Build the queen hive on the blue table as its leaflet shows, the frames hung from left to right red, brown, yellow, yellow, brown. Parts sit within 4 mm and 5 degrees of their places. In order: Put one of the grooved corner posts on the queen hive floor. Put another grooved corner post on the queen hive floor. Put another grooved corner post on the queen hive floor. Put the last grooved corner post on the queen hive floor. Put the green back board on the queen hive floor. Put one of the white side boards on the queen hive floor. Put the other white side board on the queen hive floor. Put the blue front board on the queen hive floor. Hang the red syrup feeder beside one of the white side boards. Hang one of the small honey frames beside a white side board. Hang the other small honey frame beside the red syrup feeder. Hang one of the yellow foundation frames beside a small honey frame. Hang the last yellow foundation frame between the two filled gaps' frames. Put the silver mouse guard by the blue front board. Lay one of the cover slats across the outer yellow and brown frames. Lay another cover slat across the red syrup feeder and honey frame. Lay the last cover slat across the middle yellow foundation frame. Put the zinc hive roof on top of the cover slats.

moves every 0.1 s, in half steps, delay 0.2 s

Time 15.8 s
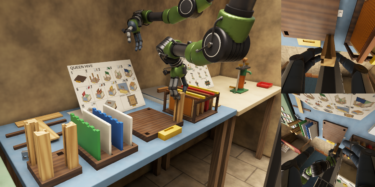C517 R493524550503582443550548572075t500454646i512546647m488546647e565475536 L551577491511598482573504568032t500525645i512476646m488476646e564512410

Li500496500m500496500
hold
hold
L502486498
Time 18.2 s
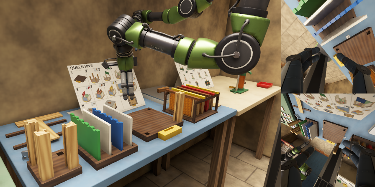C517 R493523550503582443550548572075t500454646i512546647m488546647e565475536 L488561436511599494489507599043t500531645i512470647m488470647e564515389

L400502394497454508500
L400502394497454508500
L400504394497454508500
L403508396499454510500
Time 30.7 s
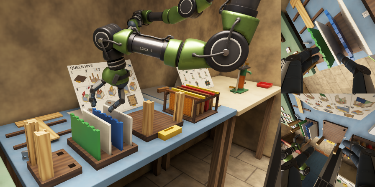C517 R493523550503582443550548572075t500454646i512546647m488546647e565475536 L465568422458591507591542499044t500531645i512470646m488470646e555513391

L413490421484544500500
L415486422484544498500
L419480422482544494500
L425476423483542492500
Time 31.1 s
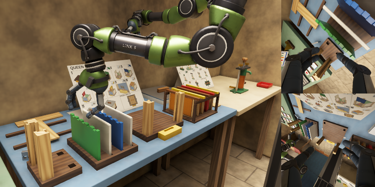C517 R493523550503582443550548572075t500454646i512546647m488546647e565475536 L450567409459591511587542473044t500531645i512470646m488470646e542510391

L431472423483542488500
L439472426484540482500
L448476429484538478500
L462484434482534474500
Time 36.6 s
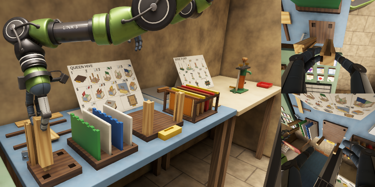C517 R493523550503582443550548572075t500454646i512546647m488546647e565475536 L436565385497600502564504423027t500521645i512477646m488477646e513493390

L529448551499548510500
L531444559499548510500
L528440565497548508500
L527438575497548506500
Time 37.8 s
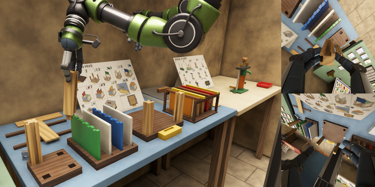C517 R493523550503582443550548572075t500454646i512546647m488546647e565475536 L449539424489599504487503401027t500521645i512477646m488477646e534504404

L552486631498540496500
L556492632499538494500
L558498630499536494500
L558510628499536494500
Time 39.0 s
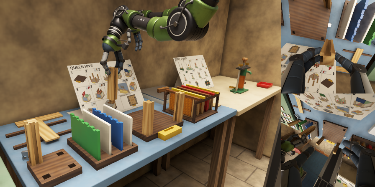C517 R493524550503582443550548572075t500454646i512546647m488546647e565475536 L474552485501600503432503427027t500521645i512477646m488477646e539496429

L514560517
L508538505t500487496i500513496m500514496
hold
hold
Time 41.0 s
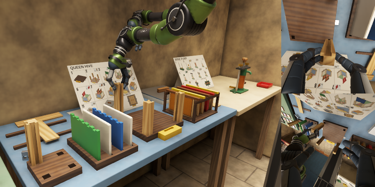C517 R493524550503582443550548572075t500454646i512546647m488546647e565475536 L478570492503600503427504432027t500521645i512478646m488478646e539494433

L502536498
L502532496
L502522498
hold
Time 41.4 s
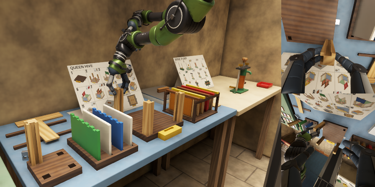C517 R493524550503582443550548572075t500454646i512546647m488546647e565475536 L478576492503600503427504432027t500521645i512478646m488478646e538492435

hold
hold
hold
hold
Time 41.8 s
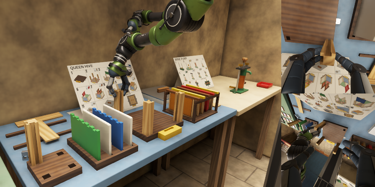C517 R494523550503582443550548572075t500454646i512546647m488546647e565475536 L478577492503600503427504432027t500521645i512478646m488478646e538491436

Lt500493498i500507498m500507498
Lt500501500i500501500m500501500
Lt500502500i500498500m500498500
Lt500502500i500497500m500497500
Lt500503500i500496500m500496500
Lt500507500i500494500m500494500
hold
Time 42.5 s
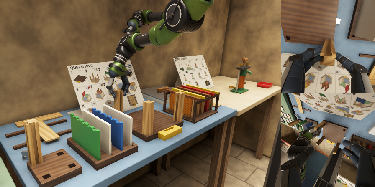C517 R493524550503582443550548572075t500454646i512546647m488546647e565475536 L478577492503600503427504432032t500524645i512475646m488475646e538491436

Li500497500
hold
hold
L500486496
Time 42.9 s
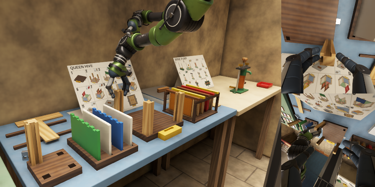C517 R494524550503582443550548572075t500454646i512546647m488546647e565475536 L478577492503600503427504432044t500531645i512470646m488470647e538491436

L500466496
L499442492
L493424485502500502500
L477424464504500504500
L458438438508500505500
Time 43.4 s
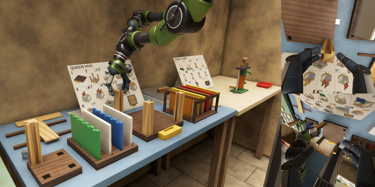C517 R493524550503582443550548572075t500454646i512546647m488546647e565475536 L478571492503600503427504432044t500531645i512470646m488470647e539494433

L440458410509500507500
L430474393511500509500
L425486384511500509500
L425492382509500509500
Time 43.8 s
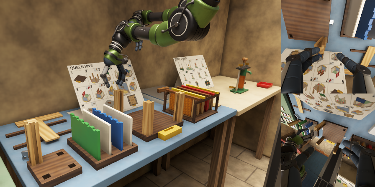C517 R494524550503582443550548572075t500454646i512546647m488546647e565475536 L470561482500600508426505432044t500531645i512470646m488470647e541501422

L425494380509500509500
L427494379509500511500
L427496379511500511500
L429496377509500511500
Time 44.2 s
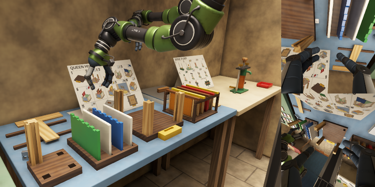C517 R493524550503582443550548572075t500454646i512546647m488546647e565475536 L457560463495599514426506433044t500531645i512470646m488470647e541505411

L429496377509500511500
L431496377509500511500
L431496377511500513500
L431496377511500513500
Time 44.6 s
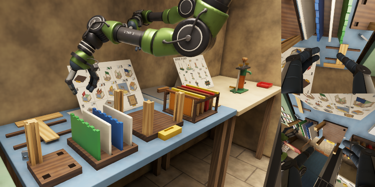C517 R493523550503582443550548572075t500454646i512546647m488546647e565475536 L445560443489598519426505433044t500531645i512470646m488470647e540507402

L433498375511498513500
L433500375511498511500
L437510378511498511500
L443520384511500511500
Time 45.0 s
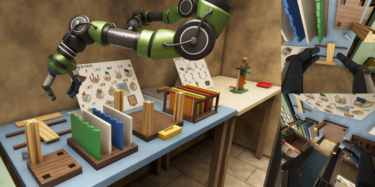C517 R493523550503582443550548572075t500454646i512546647m488546647e565475536 L433559423483595526426505433044t500531645i512470646m488470647e538508394

L451528399509500511500
L465528420507500509500
L477520448505498507500
L491510473
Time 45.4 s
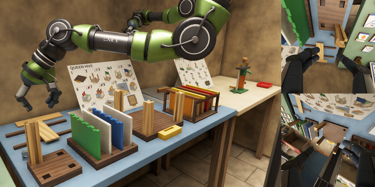C517 R493523550503582443550548572075t500454646i512546647m488546647e565475536 L423563404478592531425505434044t500531645i512470646m488470647e534507388

hold
L502500498
hold
hold
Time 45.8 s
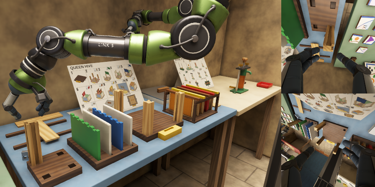C517 R493523550503582443550548572075t500454646i512546647m488546647e565475536 L420565399476591533426504433044t500531645i512470646m488470647e534506387

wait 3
L504500500
hold
hold
L502498500
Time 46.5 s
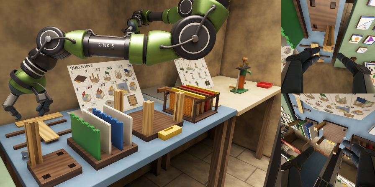C517 R493523550503582443550548572075t500454646i512546647m488546647e565475536 L421565400476591533426504433044t500531645i512470646m488470647e534506387

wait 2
L502510498
L502524498498500502500
L502540498
L502548500
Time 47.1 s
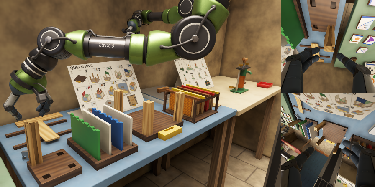C517 R493523550503582443550548572075t500454646i512546647m488546647e565475536 L421566400476591533426504433044t500531645i512470646m488470647e534506387

L502546500
L502538500
L502524498
hold
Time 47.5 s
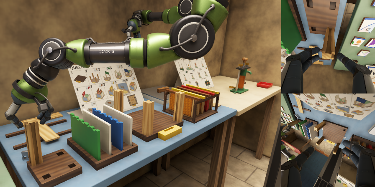C517 R493523550503582443550548572075t500454646i512546647m488546647e565475536 L421574400475591532426503433044t500531645i512470646m488470647e533506387

hold
Lt500496500i500504500m500504500
Lt500495500i500505500m500505500
Lm500505500
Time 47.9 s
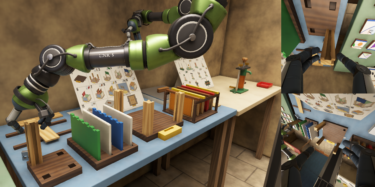C517 R493523550503582443550548572075t500454646i512546647m488546647e565475536 L421576400475591532426503433043t500530645i512471646m488470647e532506387

Lt500495500i500505500m500505500
Lt500495500i500505500m500505500
Lm500505500
Lt500495500i500505500m500505500
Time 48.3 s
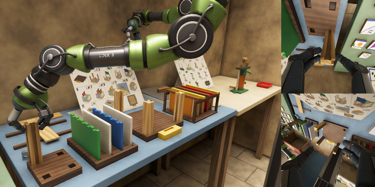C517 R493523550503582443550548572075t500454646i512546647m488546647e565475536 L421576400475591532426503433030t500524645i512477646m488477647e532506387

Lt500499500i500501500m500501500
Lt500494498i500504499m500504499
Lt500488496i500509497m500509497
L502494500t500484494i500512496m500513496
L500476500i500512496m500512496
L502456500t500485495i500513496m500513496
L502444498
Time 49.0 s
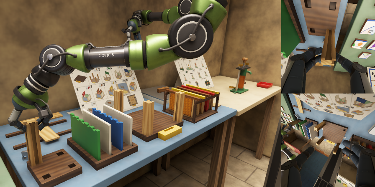C517 R493523550503582443550548572075t500454646i512546647m488546647e565475536 L421575400475591532426503433024t500520645i512479646m488479647e533506387

L502444498
L502460498
hold
hold
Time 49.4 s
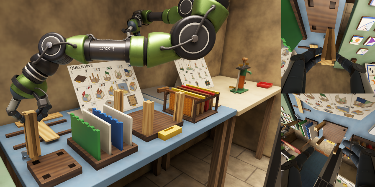C517 R493523550503582443550548572075t500454646i512546647m488546647e565475536 L420567400475591532426503433024t500520645i512479646m488479646e534506387

hold
L509482511
L520462524500500498500
L534436541500500496500
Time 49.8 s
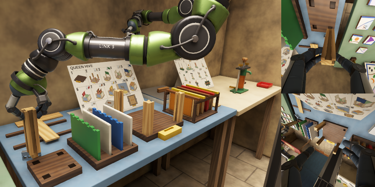C517 R493524550503582443550548572075t500454646i512546647m488546647e565475536 L421566400475591532426503433024t500520645i512479646m488479646e534507387

L547418557
L556408570501500494500
L561406576501500494500
L567410583501500492500
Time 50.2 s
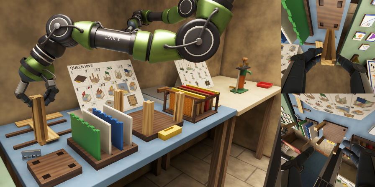C517 R493523550503582443550548572075t500454646i512546647m488546647e565475536 L427554409477592532426505433024t500520645i512479646m488480646e539509390

L570420587501500492500
L576430594501502492500
L577442598
L583458604501502494500
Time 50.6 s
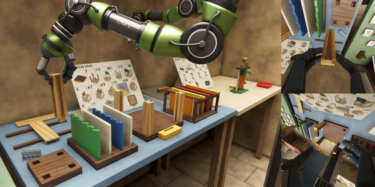C517 R493523550503582443550548572075t500454646i512546647m488546647e565475536 L438540423480593532426507433024t500520645i512479646m488480646e543510393

L584470606501500494500
L584482608501500494500
L584492608501502494500
L586500609
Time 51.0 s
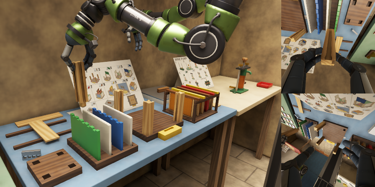C517 R493523550503582443550548572075t500454646i512546647m488546647e565475536 L452535441483593532426509433024t500520645i512479646m488480646e547511398

L588504607500502496500
L589508605
L589510603
L589514603498500498500
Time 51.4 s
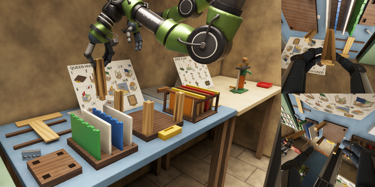C517 R493524550503582443550548572075t500454646i512546647m488546647e565475536 L466535459485594532426511434024t500520645i512479646m488480646e552511402

L589516603
L589520603
L589524603
L587528603502502502500
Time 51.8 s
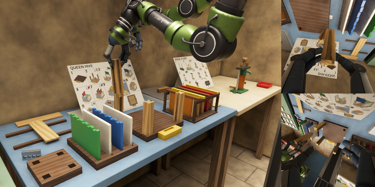C517 R494524550503582443550548572075t500454646i512546647m488546647e565475536 L481538477485594530426510433024t500520645i512479646m488480646e555511408

L587530603502502504500
L583534602
L581540604501500506500
L577544604503500506500
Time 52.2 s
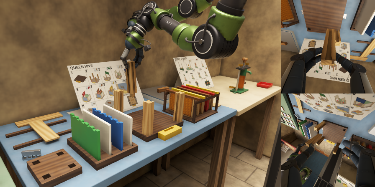C517 R493524550503582443550548572075t500454646i512546647m488546647e565475536 L495543494484594531426509434024t500520645i512479646m488480646e558509415

L575548603503500508500
L571552603503500508500
L567556601503500508500
L560560590501500508500
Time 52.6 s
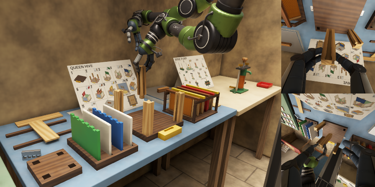C517 R494524550503582443550548572075t500454646i512546647m488546647e565475536 L508552512480593532426506434024t500520645i512479646m488480646e561505425

L551560575501502506500
L537556550502502504500
L522550524
L509532507
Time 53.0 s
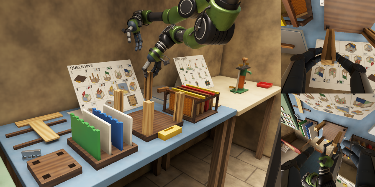C517 R494524550503582443550548572075t500454646i512546647m488546647e565475536 L516562526476592532425503434024t500520645i512479646m488480646e563499436

hold
hold
hold
hold
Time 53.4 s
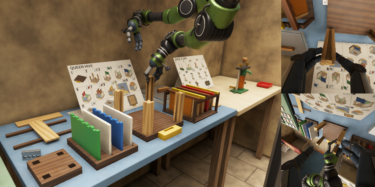C517 R493524550503582443550548572075t500454646i512546647m488546647e565475536 L517566528476591532425503434024t500520645i512479646m488480646e563498438

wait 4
L501498494
hold
L500498496
hold
hold
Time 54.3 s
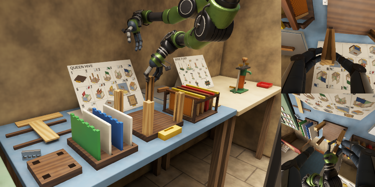C517 R493524550503582443550548572075t500454646i512546647m488546647e565475536 L517566527476591533425504434024t500520645i512479646m488480646e563498437

L500502498500498502500
L502506498
L502516498
L502526496
L500534496
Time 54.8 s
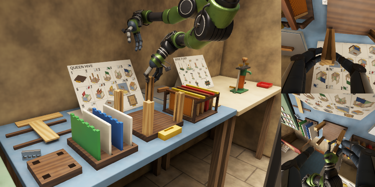C517 R493524550503582443550548572075t500454646i512546647m488546647e565475536 L517568528475591532425503433024t500520645i512479646m488480646e563498438

L500536496t500487495m500514495
L500536496
L500532496
L502522496
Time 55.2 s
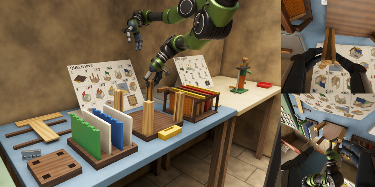C517 R493524550503582443550548572075t500454646i512546647m488546647e565475536 L517574528475591532425503433024t500520645i512480646m488480646e562496440

L502510496502500500500
L502502496
hold
hold
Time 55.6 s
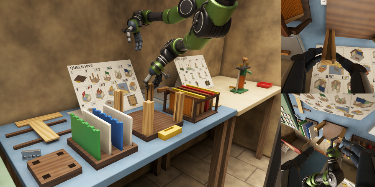C517 R494523550503582443550548572075t500454646i512546647m488546647e565475536 L517577528475591533425503433024t500520645i512480646m488480646e562495441

hold
Lt500493498i500506498m500507498
Lt500501500i500501500m500501500
Lt500501500i500498500m500498500
Lt500502500i500497500m500497500
Lt500503500i500496500m500496500
Lt500507500i500492500m500492500
